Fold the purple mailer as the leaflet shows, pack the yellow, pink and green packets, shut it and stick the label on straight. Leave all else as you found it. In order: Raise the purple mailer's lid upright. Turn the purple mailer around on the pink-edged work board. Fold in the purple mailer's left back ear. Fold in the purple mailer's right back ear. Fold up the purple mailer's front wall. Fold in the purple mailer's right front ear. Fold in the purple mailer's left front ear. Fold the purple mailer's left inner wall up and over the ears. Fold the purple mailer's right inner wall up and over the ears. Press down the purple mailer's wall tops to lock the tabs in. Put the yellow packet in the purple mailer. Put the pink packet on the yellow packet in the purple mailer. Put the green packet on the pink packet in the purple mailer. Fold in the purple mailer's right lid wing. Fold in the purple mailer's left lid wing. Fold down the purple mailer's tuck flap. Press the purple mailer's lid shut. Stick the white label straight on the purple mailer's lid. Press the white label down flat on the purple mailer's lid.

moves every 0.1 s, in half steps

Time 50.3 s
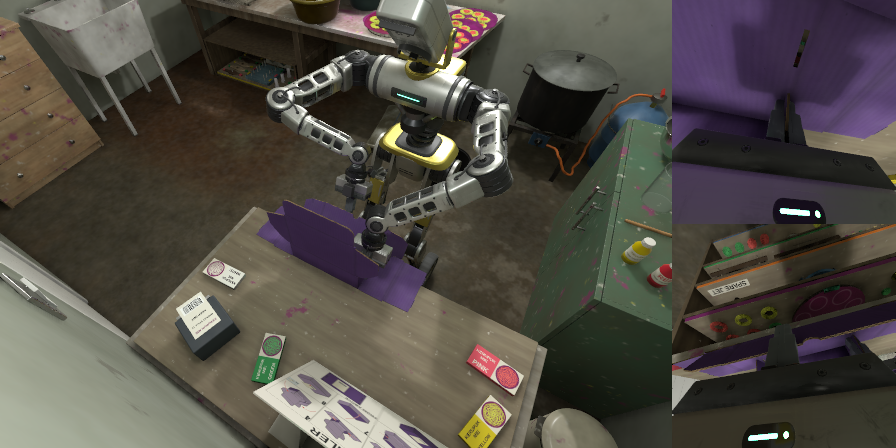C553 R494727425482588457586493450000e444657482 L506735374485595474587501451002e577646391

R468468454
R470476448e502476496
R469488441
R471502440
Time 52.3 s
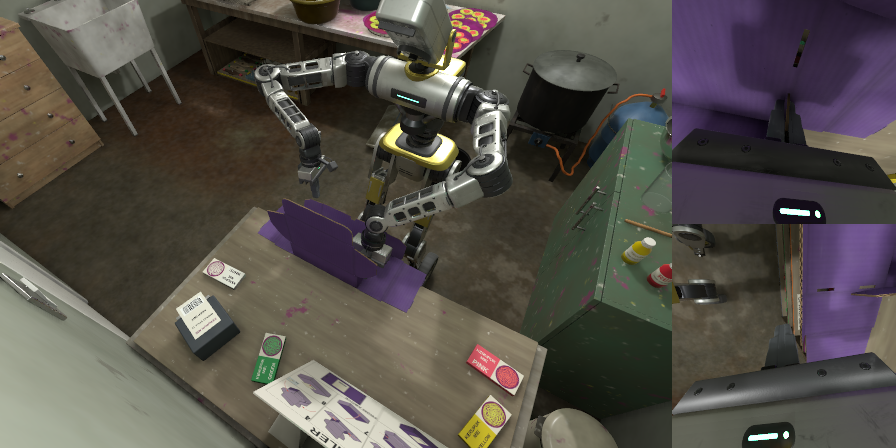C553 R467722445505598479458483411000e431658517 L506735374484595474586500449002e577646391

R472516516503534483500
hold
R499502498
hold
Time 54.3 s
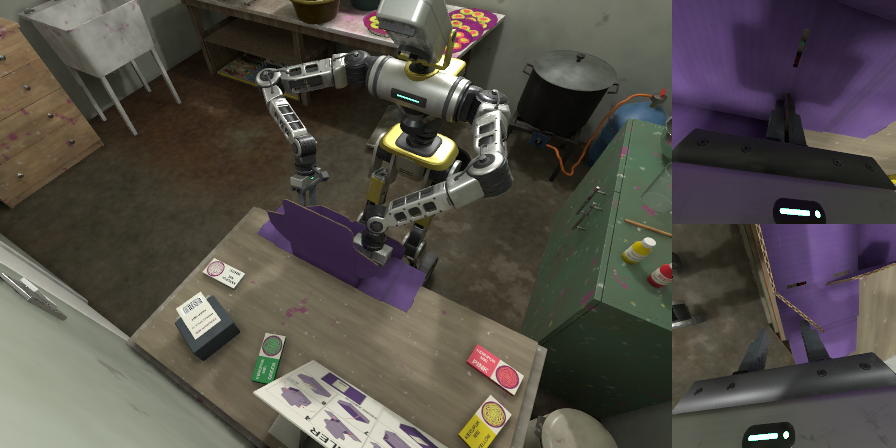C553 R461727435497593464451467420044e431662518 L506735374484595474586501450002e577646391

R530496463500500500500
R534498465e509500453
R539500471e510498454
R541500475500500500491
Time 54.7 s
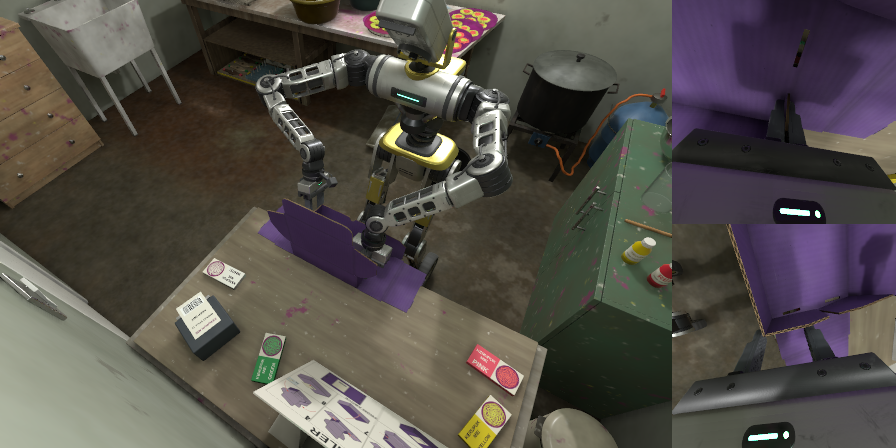C553 R468726427497593464450467420052e433662508 L506735374484595474586500449002e577646391

R541502479
R540502480500500500482
R538504484
R534504486499500498492
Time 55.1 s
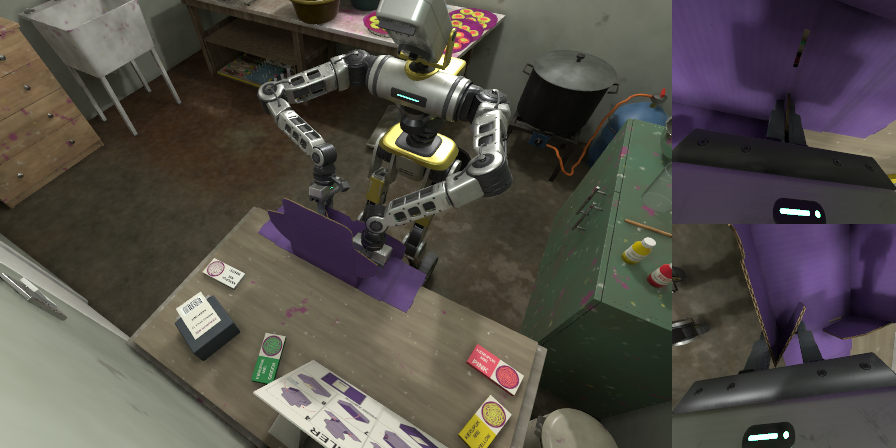C553 R477726424497593464450467420034e435663500 L506735374484595474586500449002e577646391

R523504494
R511504502500498500490
R506504505500498500474
R503504505500500500500
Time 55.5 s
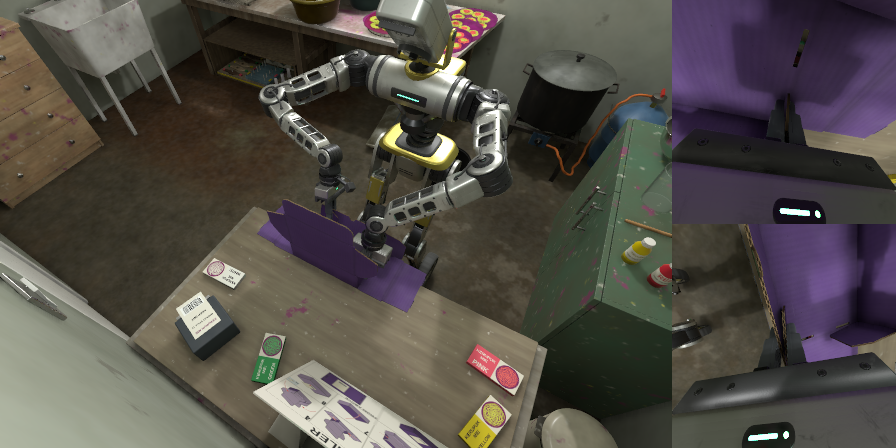C553 R480727424497593464451467420009e436664498 L506735374484595474586500450002e577646391

R501502502
R501502502
hold
hold
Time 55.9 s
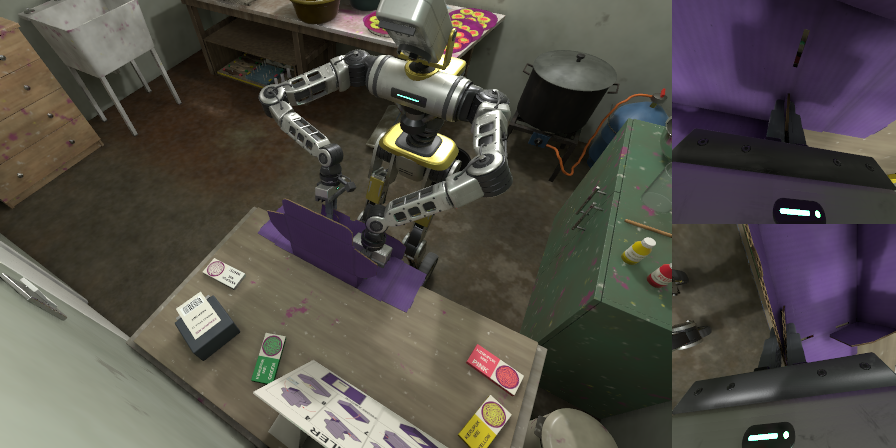C553 R481727424497593463450466420009e436665498 L506735374484595474586500449002e577646391

hold
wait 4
R494500492502498499537
R490498485502498499540
R488496479500500500540
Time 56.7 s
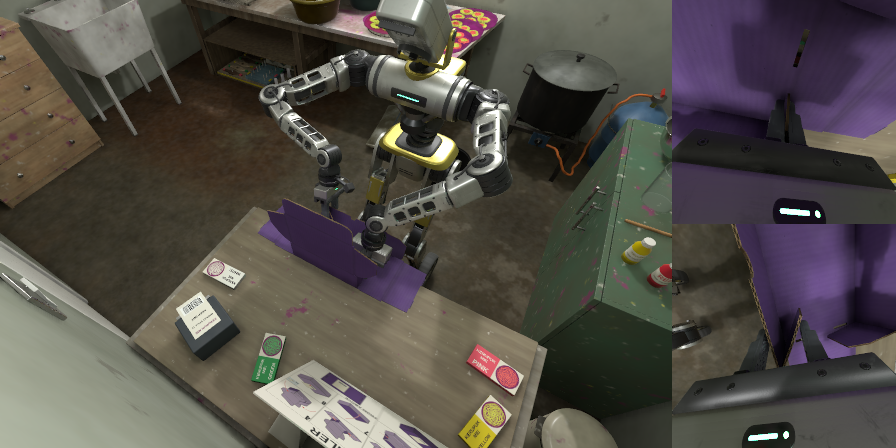C553 R480727423497593464450467420049e436664498 L506735374484595474586500449002e577646391

R489488483500500500521
R493454505
R497422524499496503476
R492428524503476515500
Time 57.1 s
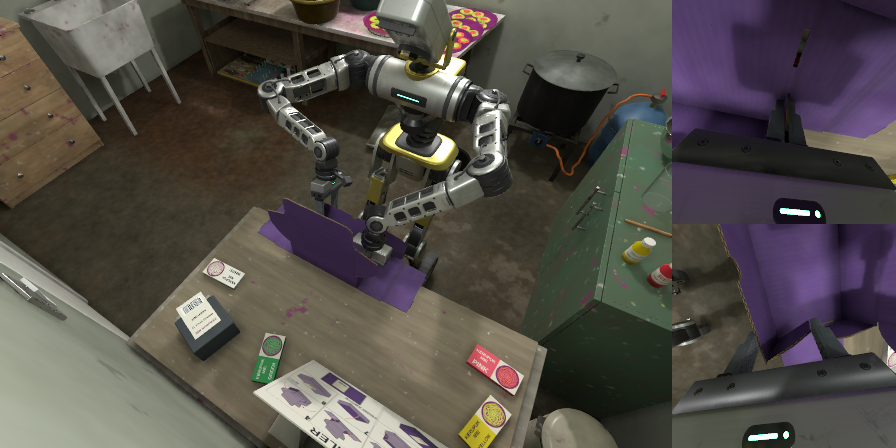C553 R478718424497593463452466419063e435660500 L506735374484595474586501449002e577646391

R482454512506452530500e497454502
R477484499508436540500
R473500489509430545500
R472508488510428546500
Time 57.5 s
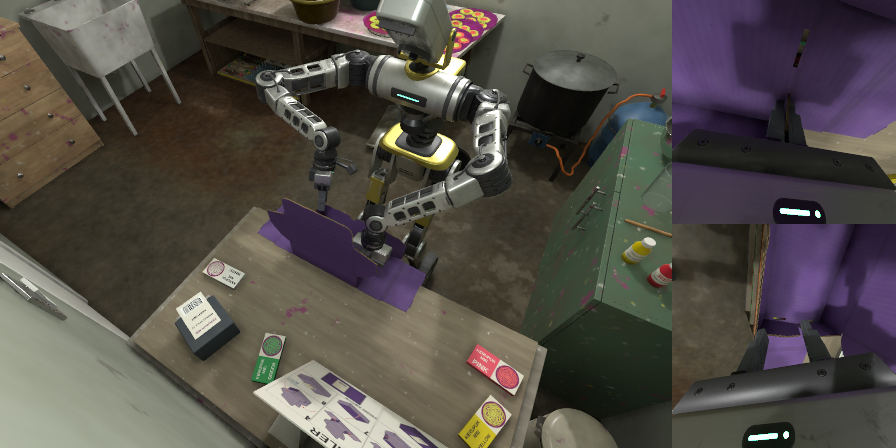C553 R474712425487592464501464407046e435652499 L506735374484595474586500449002e577646391

R472508488510426546500
R473506485508426548500
R473506485508426548500
R474506486510426546500e499478503
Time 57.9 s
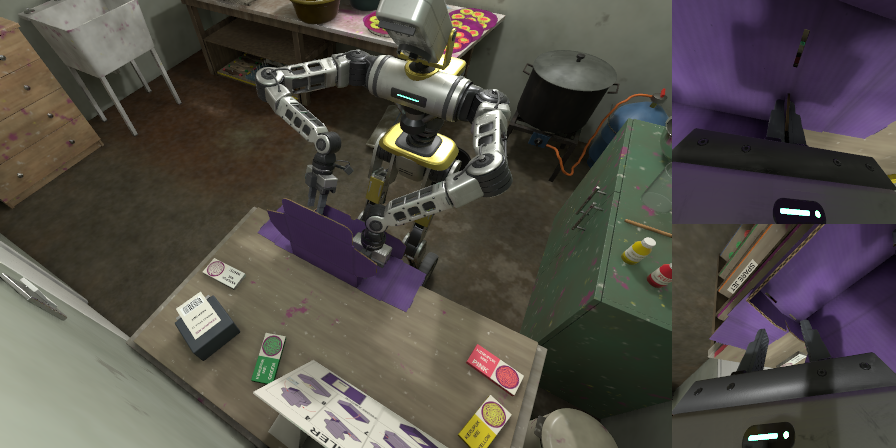C553 R468713422475588459561482423046e436649498 L506735374484595474586500449002e577646391

R477506487508430543500e501478504
R486504490504456527500e499488506
hold
R499500498501500502500
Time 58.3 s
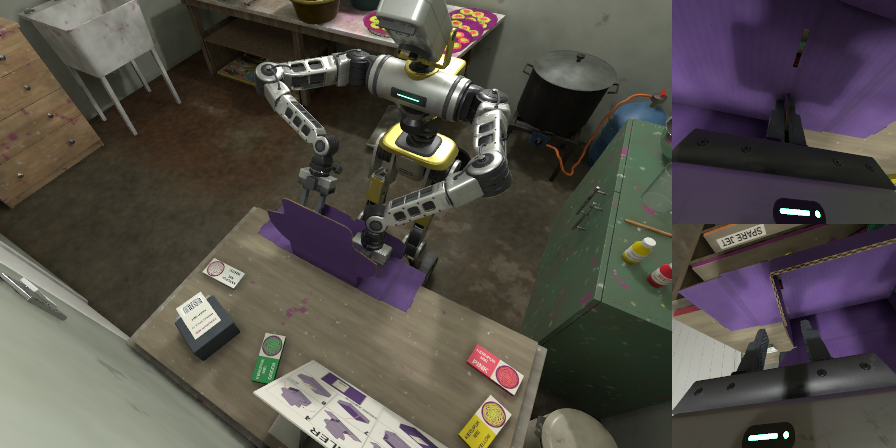C553 R464714420472584453585500448046e435646498 L506735374484595474586500449002e577646391

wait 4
R501502497
hold
hold
hold
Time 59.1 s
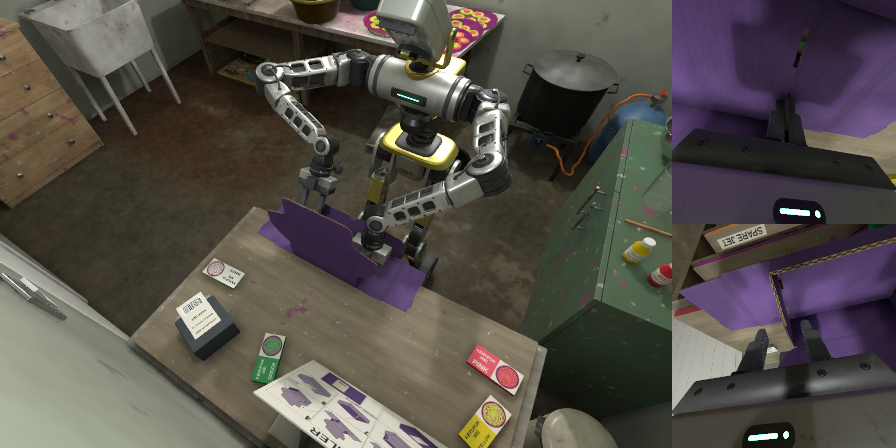C553 R464714420471584454585500447046e436646498 L506735374484595474586500449002e577646391

R495536489
R489570481
R486578480
R489566483
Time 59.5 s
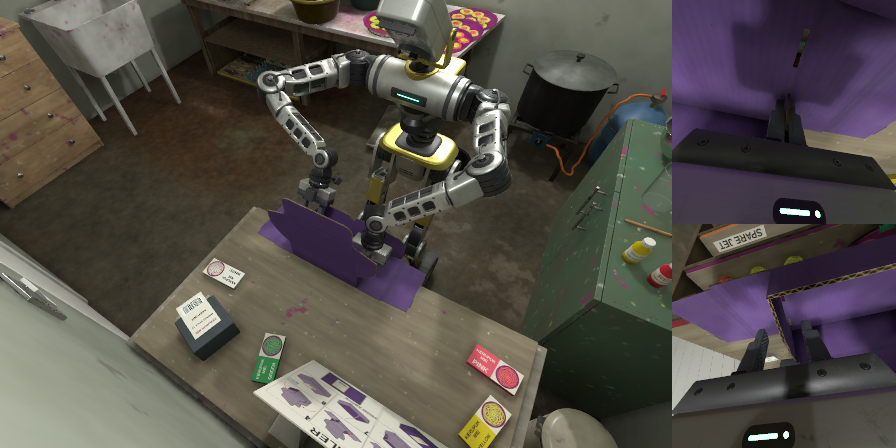C553 R462725417471584454585500447046e437653495 L506735374484595474586500449002e577646391

R489546483
R489528481
R488516479
R485514479
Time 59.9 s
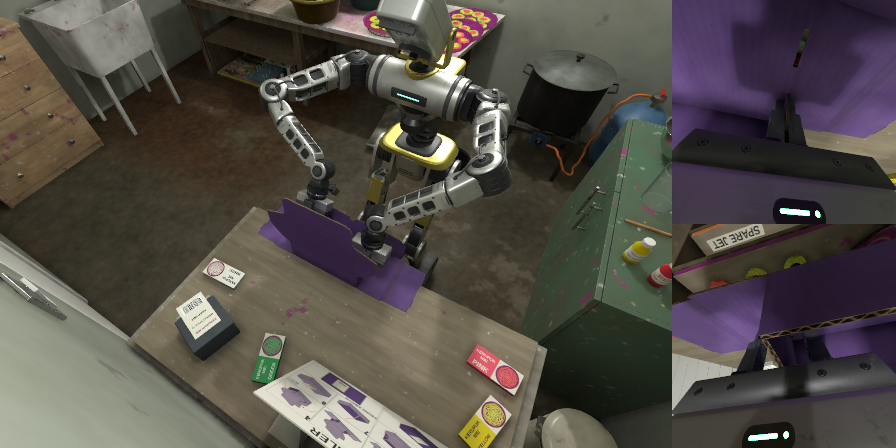C553 R460732413471584454585500447046e438656492 L506735374484595474586500449002e577646391

R484516477
R486516480
R491514487500498500500
R494512492500498500460
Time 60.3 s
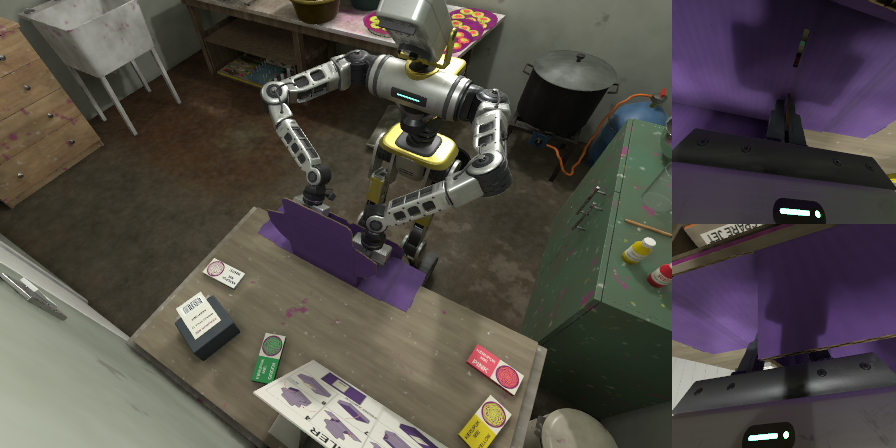C553 R458733409472584454585499448046e439657490 L506735374484595474586500449002e577646391

R499510496500500500460
R505508497498500501460
hold
hold
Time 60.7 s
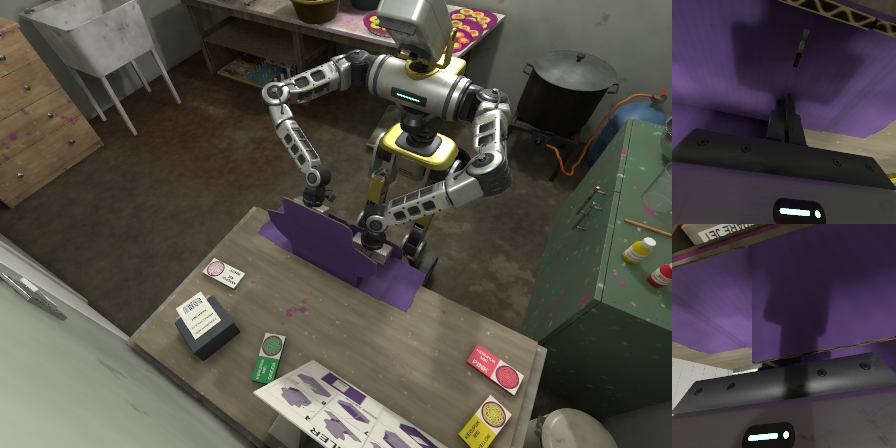C553 R458733408472584454585500448003e439657489 L506735375484595473586500449002e577646391

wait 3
R501514502
R501516502 L504516499500500500524
R501518502 L504510499500502500500
L505496504
L511458512
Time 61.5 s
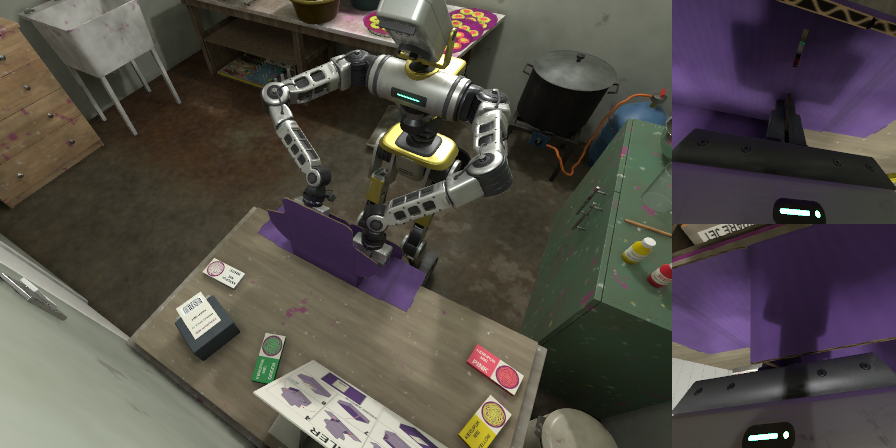C553 R458733408472584453586500448002e439657490 L507735375484595473586500449007e577646391

L516414523
L525396534506492501500
L533402541511476502500
L542438544518450505500e539456507
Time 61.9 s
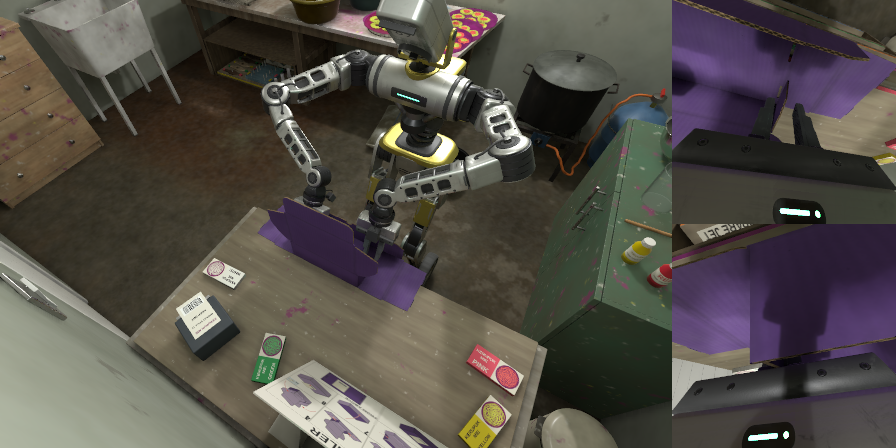C553 R458733408472584453586500448002e439657490 L512714382484596475590503456026e587633391

L552478547525430505500
L554496548529420507500
L553498549529418507500
L551498550529418507500
